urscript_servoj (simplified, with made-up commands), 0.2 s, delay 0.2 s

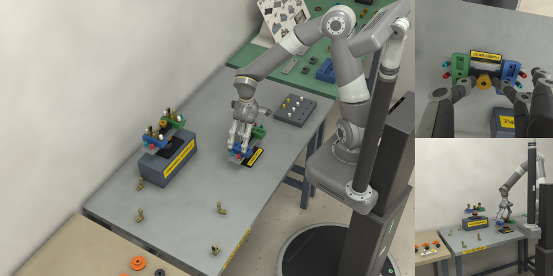R joints 29 22 53 123 -40 54 -81, 471 118 143, 0 -2 -100, -29 96 -2, 28, tips 0 -27 176, 30 106 171, 0 25 178, -30 107 170. Torso joints 784. Base. Camera -455 1213 1494, 53 -49 -69, -72 -69 -6
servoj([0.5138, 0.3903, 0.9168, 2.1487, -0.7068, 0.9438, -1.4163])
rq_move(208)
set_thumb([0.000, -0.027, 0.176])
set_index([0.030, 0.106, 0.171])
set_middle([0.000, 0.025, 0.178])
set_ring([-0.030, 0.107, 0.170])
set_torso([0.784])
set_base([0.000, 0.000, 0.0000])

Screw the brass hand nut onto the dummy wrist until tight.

servoj([0.3600, 0.3335, 0.7321, 2.1476, -0.5860, 0.9073, -0.6542])
rq_move(232)
set_thumb([0.000, -0.015, 0.172])
set_index([0.030, 0.101, 0.174])
set_middle([0.000, 0.008, 0.172])
set_ring([-0.030, 0.099, 0.175])
